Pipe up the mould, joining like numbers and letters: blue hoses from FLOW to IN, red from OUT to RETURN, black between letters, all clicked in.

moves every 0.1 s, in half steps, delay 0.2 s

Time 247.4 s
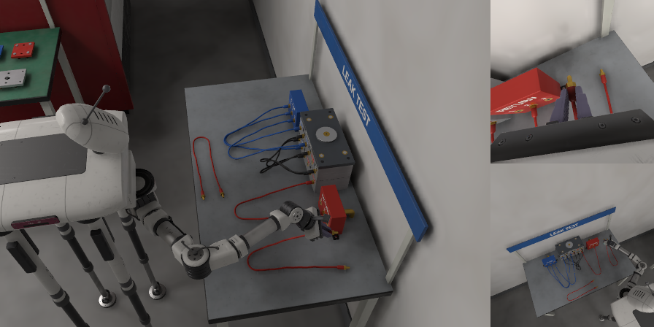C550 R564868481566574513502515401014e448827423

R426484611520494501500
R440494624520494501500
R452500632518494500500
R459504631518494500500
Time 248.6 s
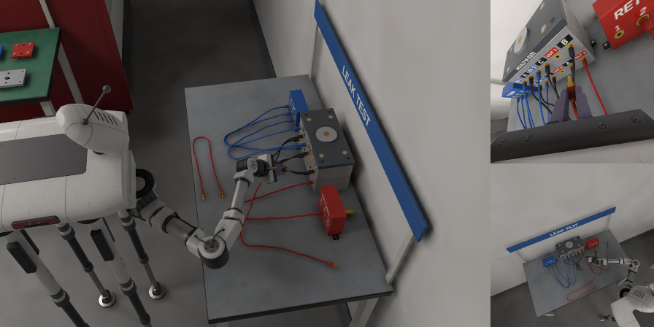C550 R530867556564563545512550414014e470838444

R531550542
R533548538502500501500
R534546536e517528537
R534546536e517522537
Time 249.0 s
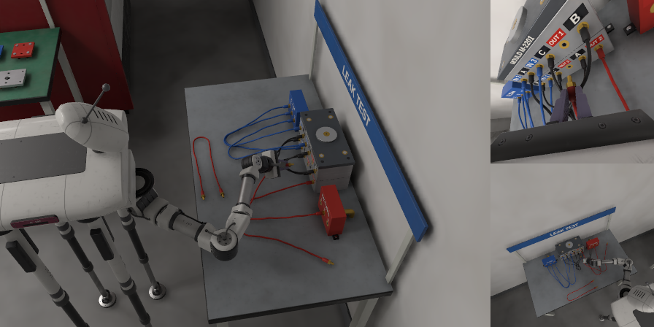C550 R536878568563561547512552416014e475846453

R531548537503498499500e515528538
R531550537e513528537
R527546535e511524537
R519542534503498504500
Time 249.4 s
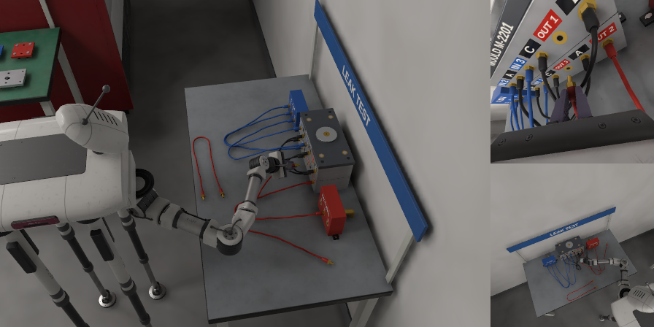C550 R543887575564560548513553416014e478851461

R510530525
R501520516
hold
hold
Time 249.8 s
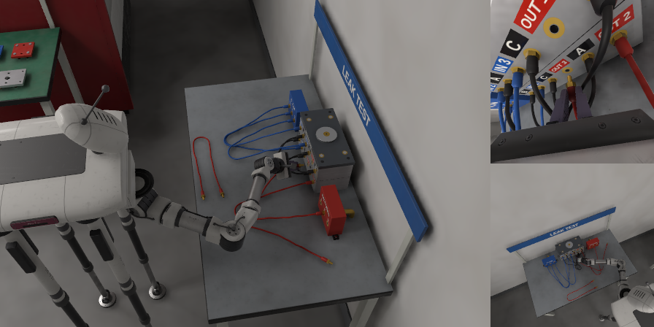C550 R548892578564560548513553416014e479853465

R498490495
R497468479
R498456472
R500452469
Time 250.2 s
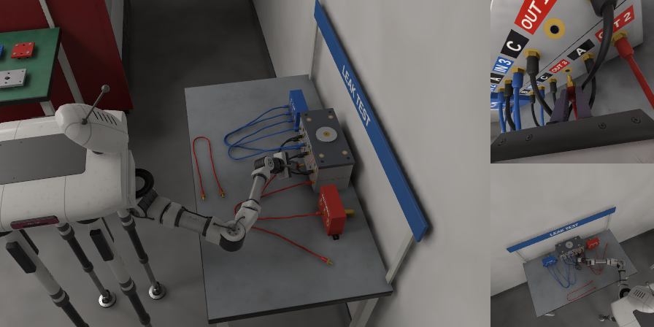C550 R547890577563560549513554417014e479851463

R500454469e493464474
R498464477
R500480487
R500492496
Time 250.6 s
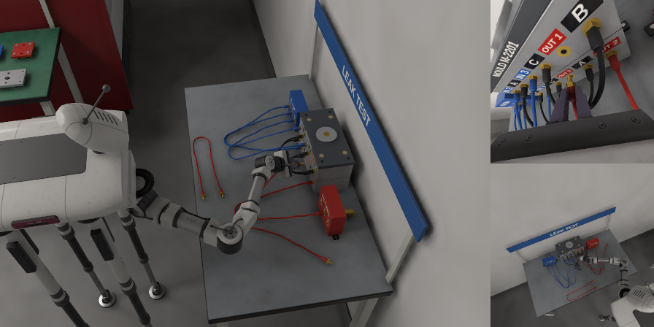C550 R547881571563560549513554417014e477845457

hold
hold
R506512510
R513526520
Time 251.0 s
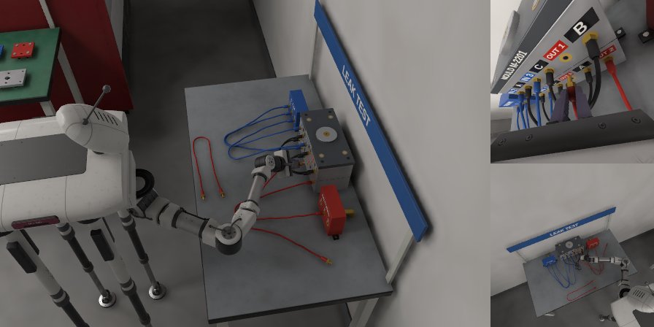C550 R547879570563560549513554417014e477844457

R512536526
R506538525500502500500
R501538525
R498538523
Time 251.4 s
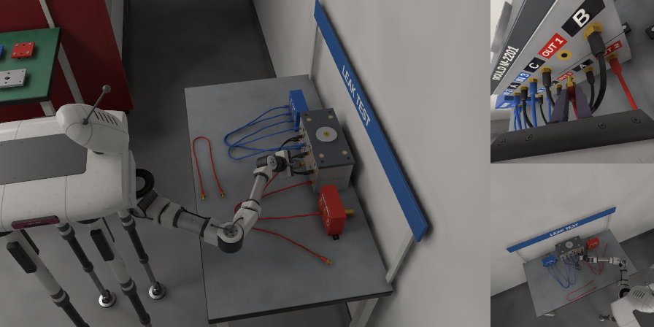C550 R549885575563560549513554417014e479849462

R496536522
R497532521
R498520513
hold
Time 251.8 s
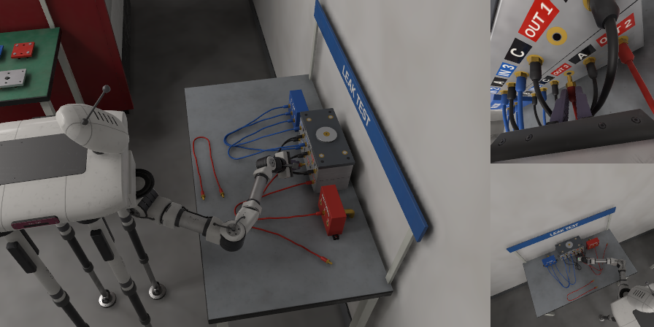C550 R548892579563560549512554417014e480854466

hold
R505506504e502496505
R510508507
R511506505
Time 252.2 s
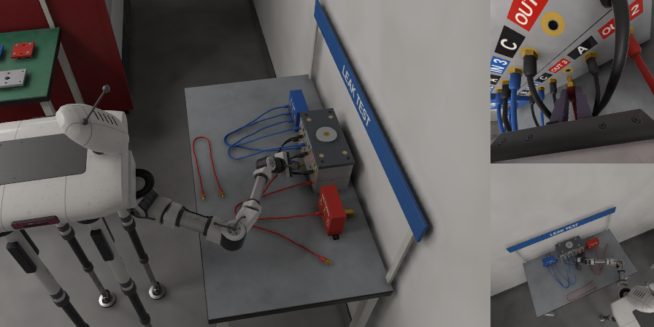C550 R548893580563560549512554417014e480854467

R512504503
R512502503
R514502503
R514500503
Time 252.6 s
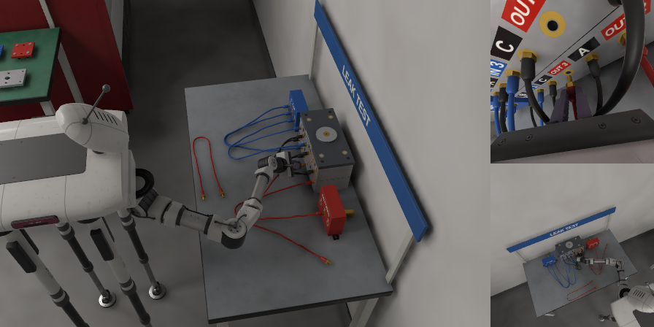C550 R551894581563560549512554417014e480854468

R514500503
hold
hold
hold
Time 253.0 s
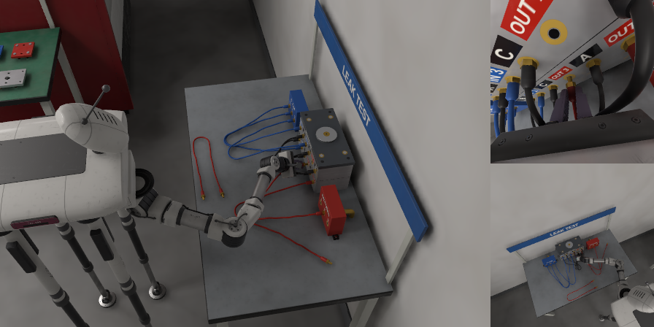C550 R553893581563560549512554417014e481853469

R519504502
R530504506
R537504507
R541504507
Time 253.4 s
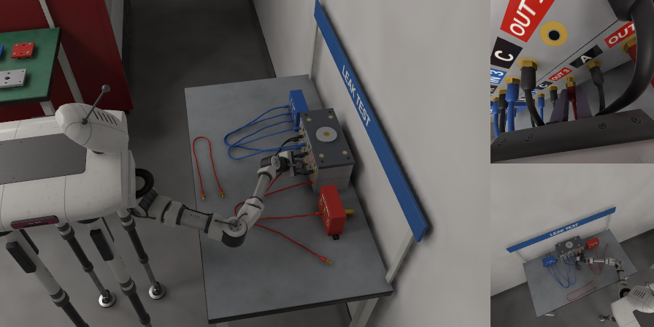C550 R554893581563561549512554417014e481853470

R541504507
R539504506503502495500
R529504505
R518504504e501500503
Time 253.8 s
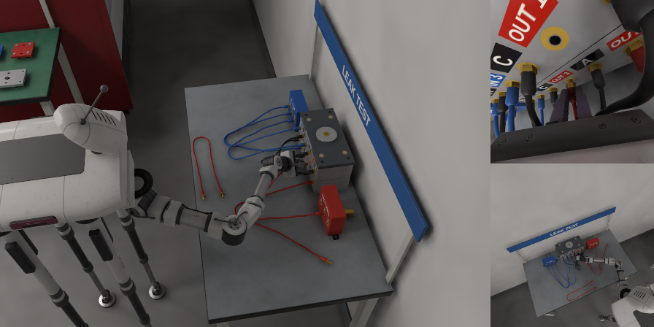C550 R554893582561562549512554417014e481853471

R512504503e501500503
R510504503
hold
hold
